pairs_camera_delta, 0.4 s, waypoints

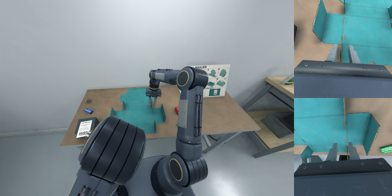R 40 44 763, -8 90 44, 99 2 13, 30. L -177 203 671, -6 -6 100, 100 -7 6, 30. Base. Head -20 46. Camera 699, 0 -69 -73

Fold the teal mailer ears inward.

R: position x=-2 y=-28 z=+76 rotation rx=-6.1 ry=+4.3 rz=-5.8 | L: position x=-2 y=+12 z=+21 rotation rx=+0.9 ry=-0.5 rz=+0.1 | base forward=+0 left=+0 turn_left=+0.0
